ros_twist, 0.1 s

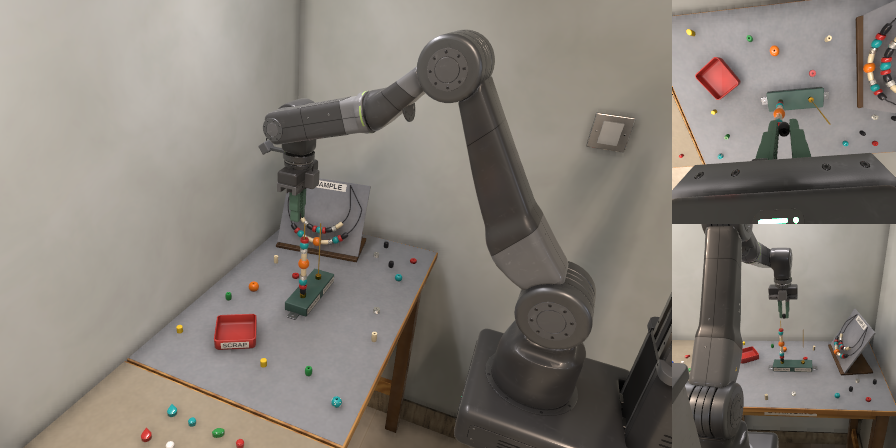R 619 -114 243, 0 0 -100, 0 -100 0, 14. Base. Camera 162 775 748, 33 -82 -47, -91 -40 5

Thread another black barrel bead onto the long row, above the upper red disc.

twist: {linear: {x: -0.071, y: 0.036, z: 0.021}, angular: {x: 0.00, y: 0.00, z: 0.00}}
gripper: {position: 0.011}
cmd_vel: {linear: {x: 0.000, y: 0.000}, angular: {z: 0.00}}
